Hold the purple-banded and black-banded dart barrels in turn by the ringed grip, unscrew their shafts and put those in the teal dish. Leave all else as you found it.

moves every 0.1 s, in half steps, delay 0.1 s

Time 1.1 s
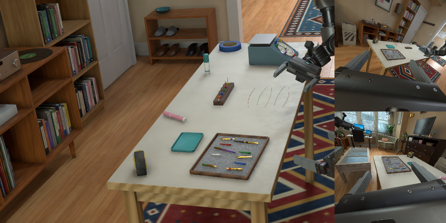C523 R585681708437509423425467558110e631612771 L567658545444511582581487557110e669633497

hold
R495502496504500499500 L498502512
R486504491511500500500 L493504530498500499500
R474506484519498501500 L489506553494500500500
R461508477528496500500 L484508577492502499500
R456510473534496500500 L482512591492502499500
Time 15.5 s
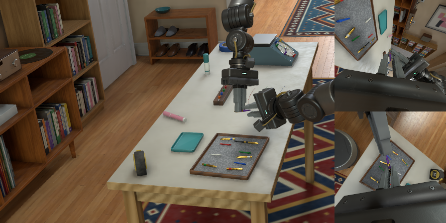C523 R535679651488589455415468459006e564589734 L541674643449534579492406534014e616617552

L500498500444536588500e497496501
L502500501444538588500e500500500
L500500500444538588500e499500502
L500500500444538588500e499500502
L500500500444538590500e502502501
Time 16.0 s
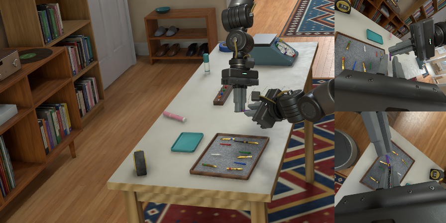C523 R535679651489589455415468459006e564589734 L541674643449534579574471560014e616616552

L500498500444538588500e500500500
L500500500444538590500e503502499
L500500500444538588500e500502500
L500500500446536583500
L500498500451532576486
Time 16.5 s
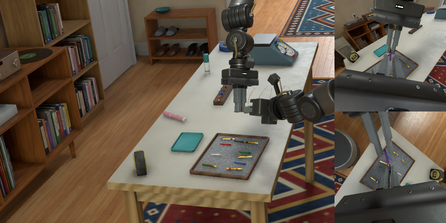C523 R535679651488589455415468459006e564589734 L541674643449534579580553528014e615615553

L500498500468522552500
hold
L502500501513492481500
L500500500534476447500
L501500498547468424500
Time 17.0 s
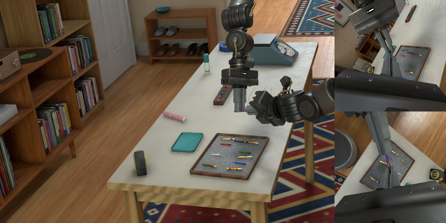C523 R535679651488589455415468459006e564589734 L541674643449534579570570515003e615615553

L500500500554464416500
L500500500555462414500
L500500500556462412500
L500498500558462412500
L500500500557462414500
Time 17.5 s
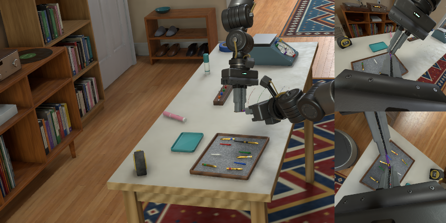C523 R535679651488589455415468459006e564589734 L541674643449534579576475560003e620624550

L500500500555462414500
L500500500556462412500
L500500500556462412500
L500500500556462412500
L500500500556462412500
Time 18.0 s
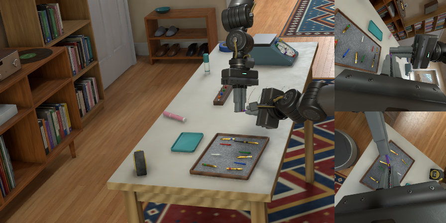C523 R535679651488589455415468459006e564589734 L541674643450534579505409542003e626633552

L500500500558462412500
L500500500556462412500
L500498500556462412500
L500498500555462414500
L500500500555462414500
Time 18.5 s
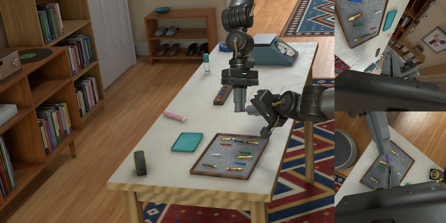C523 R535679651488589455415468459006e564589734 L541674643449534579428433483003e631641559

L500500500555462414500
L500500500556462412500
L500500500556462412500e511510529
L500500500555462414500e505504515
L500500500556462412500e501500503
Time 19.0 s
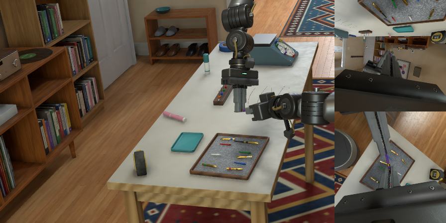C523 R535679651488589455415468459006e564589734 L541674643449534579423522441003e634644566

L500500500556462412500e500500500
L501498498558462412500e497500497
L501498498557462414500e501500498
L501498498556464412500e500500500
L503498499556464412500e501502503
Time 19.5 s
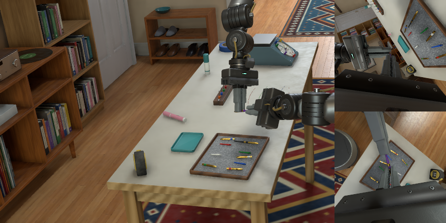C523 R535679651489589455415468459006e564589734 L541674642449534579493590457003e634644566

L501498498554464417500e503504499
L501498496549466424500e503502497
L503498497531478450500
L503500497514492480500
hold
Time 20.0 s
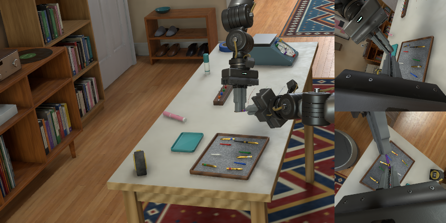C523 R536679651489588455415468459006e564589734 L541674642449534579549587494003e635645566

L501500498500500500500
hold
L501498498499500502511
hold
L500500500
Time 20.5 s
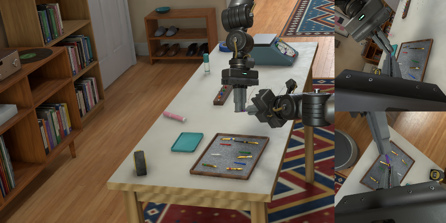C523 R535679651489589455415468459006e564589734 L541674642449534579549587494003e635645567

L500500500485510524500
L499500502465524555500e488488474
L500500500451532576500
L501500498446536583500
L501498498445538586500
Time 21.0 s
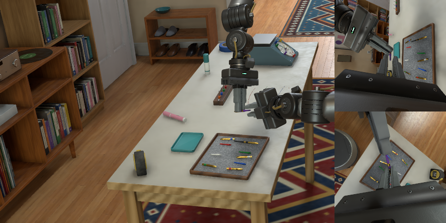C523 R535679651488589455415468459006e564589734 L541674643449534579506593464014e632642561

L501500498444538588500
L500500500444538588500
L500500500444538590500e479470471
L500498500444536588500
L500500500445536586500
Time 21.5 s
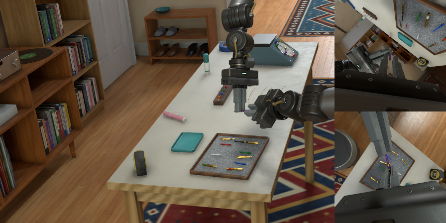C523 R535679651488589455415468459006e564589734 L541674643449534579424527440014e627635553

L500500500444538588500
L502500501444538588500
L502498501444536588500
L501500498444536588500e477462492
L501500498444538588500
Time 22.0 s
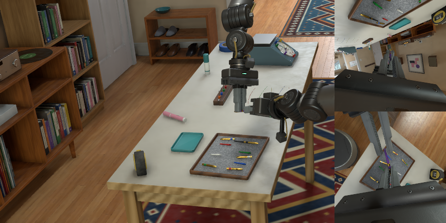C523 R535679651488589455415468459006e564589734 L541674642449534579426436480014e622627550

L500498500444538588500
L500500500444536588500
L500500500444536588500
L500500500444538588500
L500498500444538588500e486476510
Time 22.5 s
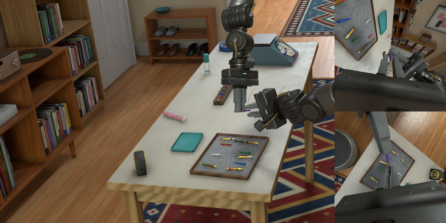C523 R535679651489589455415468459006e564588734 L541674643449534579501408540014e617618551

L500500500445536586500e495488502
L502500501444536588500e497496501
L502500501444538588500e500500500
L500498500444538588500e500500500
L500500500444538590500e500500500
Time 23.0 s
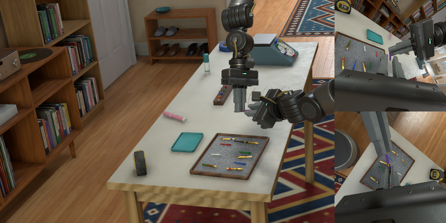C523 R535679651489589455415468459006e564589734 L541674643449534579574470560014e616616552

L500500500444538590500e500500500
L500500500444536588500e499498502
L500500500445536586500e499496502
L500500500446536583500e499496502
L500500500451532576486
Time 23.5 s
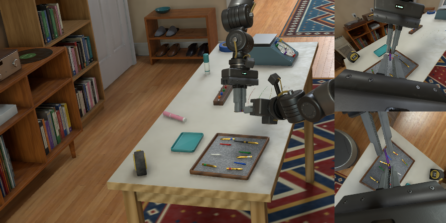C523 R535679651488589455415468459006e564589734 L541674643449534579576561523014e615615552

L500500500469522550500
hold
L502500501511492481500
L502498501534476447500
L501498498549468424500
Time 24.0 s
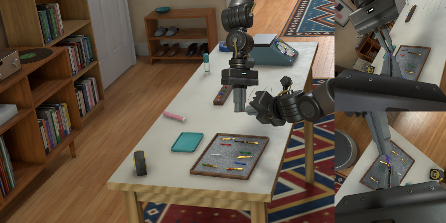C523 R535679651489589455415468459006e564589734 L541674643449534579570570515003e616616552

L501498498554464416500
L500500500556462412500
L500500500558462412500
L500500500557462414500
L500498500556462412500
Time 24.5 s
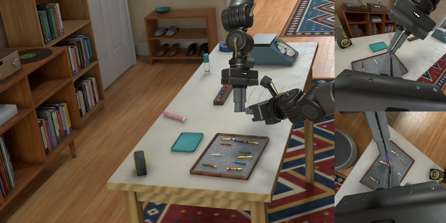C523 R535679651488589455415468459006e564589734 L541674643449534579580485558003e621625550

L501498498556462412500
L500498500558462412500
R502500501500500500500 L500500500558462412500
L500500500556462412500
L500500500556462412500
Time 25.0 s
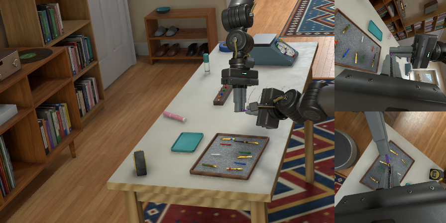C523 R535679651488588455415468459006e564589734 L541674643450534579504409541003e626634553

L500500500555462414500
L499500497556462412500
L499500497556462412500
R500500500 L500500500555462414500
L500500500556460412500
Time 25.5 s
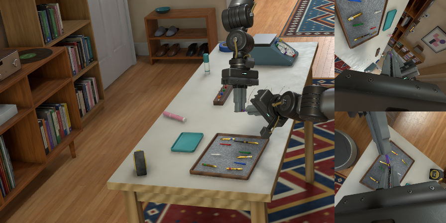C523 R535679651488589455415468459006e564589734 L541674643450534580433426489003e631641560

L500500500556462412500
L500500500556462412500
L500500500556462412500e507508522
L500500500556462412500e503504510
L501500498556464412500e500500500
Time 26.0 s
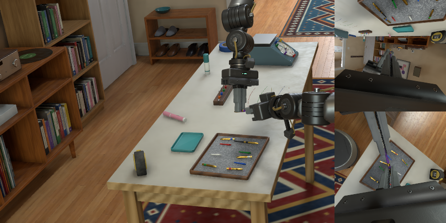C523 R535679651488589455415468459006e564589734 L541674643449534579419513442003e634644566

L501500498556464412500e499498497
L501500498556462412500e500500500
L503500499556462412500e501502496
L503498499556462410500e501502496
L503498497556464412500e503502499
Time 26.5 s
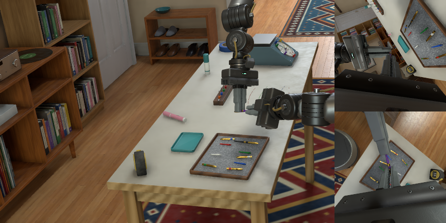C523 R535679651489588455415468459006e564589734 L541674642449534579493590457003e634645566

L503498497554464417500e503502499
L503498497549468424500e502500494
L503498497531480450500
L503498497512492479500
hold
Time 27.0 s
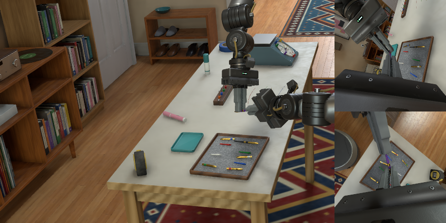C523 R536679650489588454415468459006e564589734 L541674642449534579549587494003e635645566

hold
L500500500499502502511
L500500500497504508500
L500500500482514532500
L500498500463524559500e489490471
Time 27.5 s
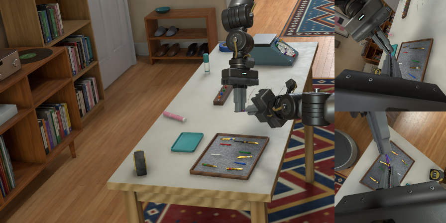C523 R535679651488589455415468459006e564589734 L541674642449534579545589491014e634644565

L500498500450532578500
L501500498446536584500
L501498498444538588500
L502498501444538588500
L502500501444538588500
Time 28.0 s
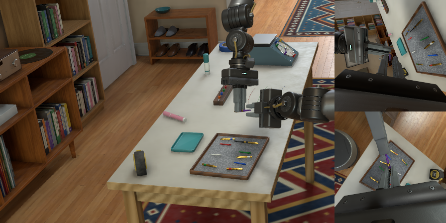C523 R535679651488589455415468459006e564589734 L541674642449534579467578446014e630639557

L500500500444536588500e480470473
L500498500444538588500
L501500498445538586500
L501500498444536588500
L500500500444536588500
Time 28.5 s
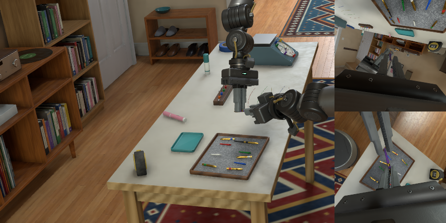C523 R535679651488589455415468459006e564589734 L541674642449533579414484452014e625631551

L500500500444536588500
L500500500444538588500e476460496
L502498501442538588500
L500498500444536588500
L500500500444536588500
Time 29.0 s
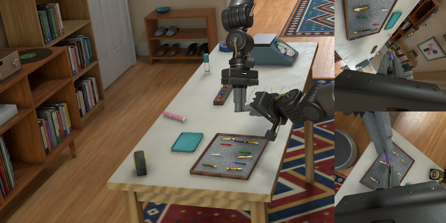C523 R535679651488589455415468459006e564588734 L541674642449534579446416501014e619622550

L500500500444538588500
L502500501444538588500
L500500500445538586500e489482507
L500498500444538588500e495492502
L500500500444536588500e499498502
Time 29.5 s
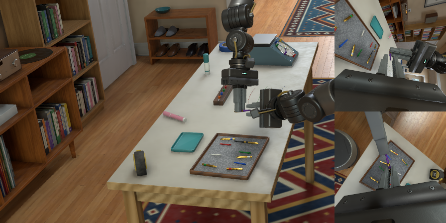C523 R535679651488589455415468459006e564589734 L541674642449534579530421553014e616616552

L500500500444536588500e499498502
L500500500444538588500e503502499
L500498500444538588500e500502500
L500500500444538588500e499498502
L502500501444538590500e500500500
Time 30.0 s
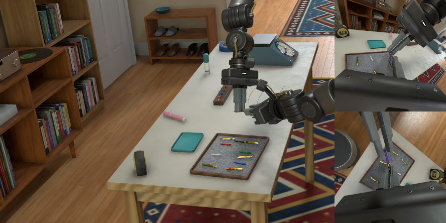C523 R535679651488589455415468459006e564589734 L541674642449534579585503553014e616616552

L500500500444538588500e500500500
L501500498449534581500
L500498500454530573486e493484508
L500498500471520545500
L500500500491506512500
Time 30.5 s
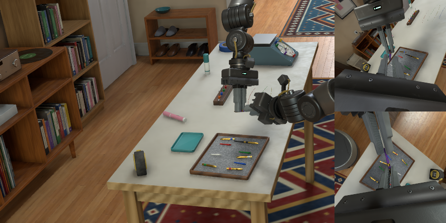C523 R535679651488589455415468459006e564589734 L541674643449534579562578507004e615613553

L500502500516488474500
L500500500538474442500
L501500498550466420500
L501500498554464416500
L500500500555462414500
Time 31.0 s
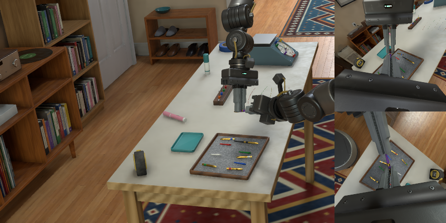C523 R535679651488589455415468459006e564589734 L541674642449534579586529542003e618619551

L500500500556462412500
L500500500556462412500
L500500500558462412500
L500500500558462412500
L500500500556462412500
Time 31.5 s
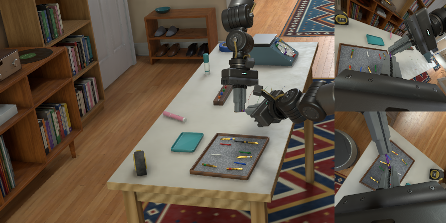C523 R535679651488589455415468459006e564589734 L541674642449534579558445560003e623629551

L500500500556462412500
L500500500556462412500
L500500500555462414500
L500500500555462414500
L500500500556462412500
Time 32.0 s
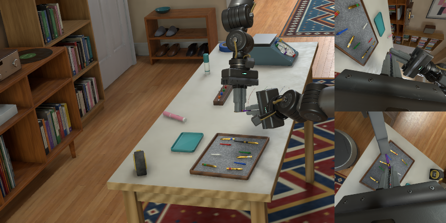C523 R535679651488589455415468459006e564589734 L541674642449534579466408517003e629638555

L500500500555462414500
L500500500555462414500
L500500500555464414500
L500500500556462412500
L500500500556462412500
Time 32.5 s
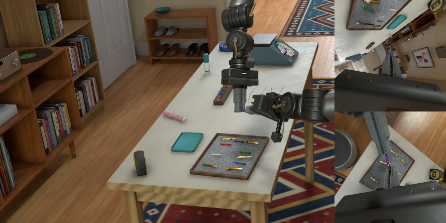C523 R535679651488589455415468459006e564589734 L541674642449534579416460464003e633643563

L500500500555462414500e509510522
L500500500555462414500e502502505
L500500500555462414500e500500500
L500500500556462412500e500500500
L501498498556464412500e499500497
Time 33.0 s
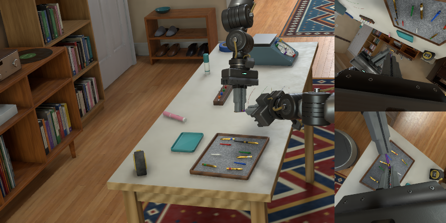C523 R535679651488589455415468459006e564589734 L541674642449534579447560440003e635645566

L501498498558462412500e499500497
L501498498556462412500e503502499
L503498497555462414500e500504500
L503498497554464417500e503504499
L501498496548468428500e503502499
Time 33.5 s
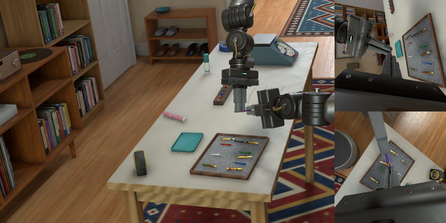C523 R535679651489588455415468459006e564589734 L541674642449534579522594474003e635645566

L501500496529482455500
hold
hold
hold
L501498498499500502511
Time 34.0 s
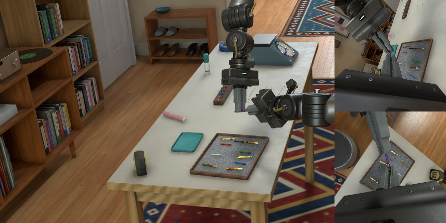C523 R535679651489588455415468459006e564589734 L541674642449534579549587494003e635645566

L500500500496500505500
L500500500485508522500
L499500502472520543500
L500498500459528566500
L501498498450534580500e486484463
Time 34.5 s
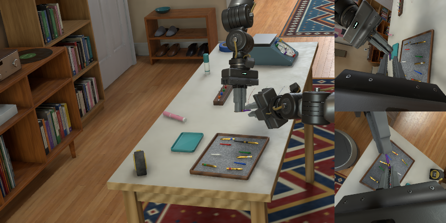C523 R535679651488589455415468459006e564589734 L541674642449534579519594472014e634644563

L501500498446536584500
L501500498445536586500
L502500501445538586500
L500500500445538586500
L500498500446536584500e479470475
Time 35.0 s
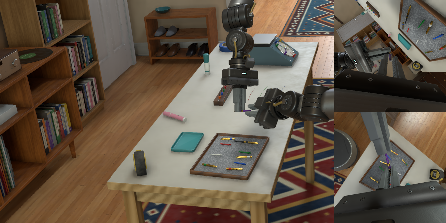C523 R535679651488589455415468459006e564589734 L541674642449534579439551439014e629638555

L500498500445536586500
L500500500444538588500
L500502500445538586500
L500498500445536586500
L500498500445536586500e477464487
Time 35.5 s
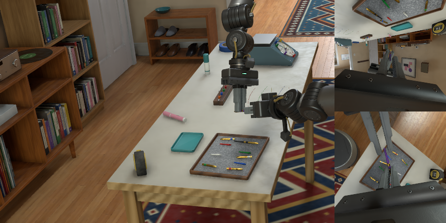C523 R535679651488589455415468459006e564589734 L541674642449534579419450469014e624630550

L500500500445538586500
L502500501448536585500
L502498501447536587500
L500500500445536586500
L500500500445536586500e479460511
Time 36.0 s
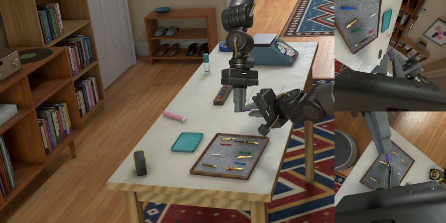C523 R535679651488589455415468459006e564589734 L541674642449534579482406528014e618621550

L500500500445538586500
L500498500446536584500e491482507
L501500498445536586500e498498499
L501500498444538588500e500500500
L500500500444538588500e499498502
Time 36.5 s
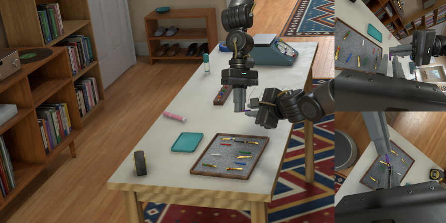C523 R535679651488589455415468459006e564589734 L541674642449534579562451561014e616616551

L499498502447536587500e502500501
L500500500448536583500e500502500
L500500500455530571500e501500498
L500500500464524557486
L500500500479514533500e502500501
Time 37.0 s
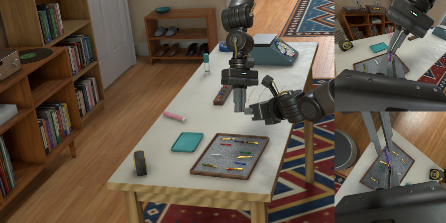C523 R535679651488589455415468459006e564589734 L541674642449534579586525545006e615615552

hold
L503500499511492483500e510518491
L501500498527482456500
L501500498541472434500
L501500498550466420500
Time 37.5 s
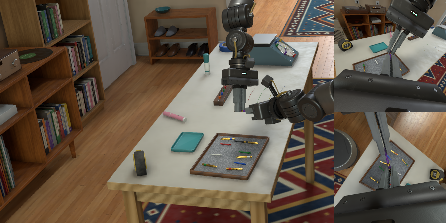C523 R535679651488588455415468459006e564589734 L541674642449534579580484558003e618620550

L500500500554462416500
L500500500556462412500
L501500498555462414500
L501500498555462414500
L500500500555462414500
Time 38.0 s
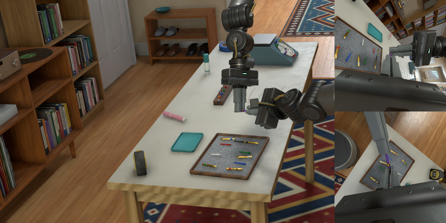C523 R535679651488588455415468459006e564589734 L541674642449534579523417550003e624630550

L500500500555462414500
L500498500555464414500e515524512
L500498500555464414500
L500498500555462414500
L502500501554462416500
